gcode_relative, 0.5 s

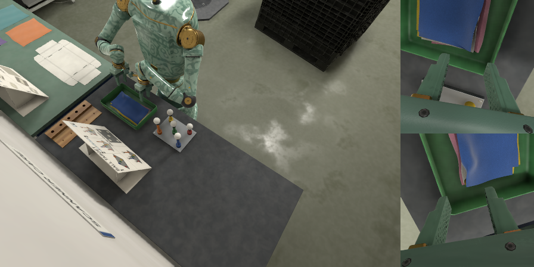R 352 -94 136, 19 1 -98, 98 5 19, 43. L 347 105 139, 21 1 -98, -98 -3 -21, 44. Base. Camera 816 850 1227, -39 -27 -88, -62 79 4

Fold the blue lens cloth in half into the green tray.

T1 G91 G1 X53.3 Y1.0 Z55.9 A-0.6 B8.9 C-0.2 S47.4
T2 G91 G1 X56.7 Y2.5 Z58.1 A-0.4 B8.7 C0.1 S47.8
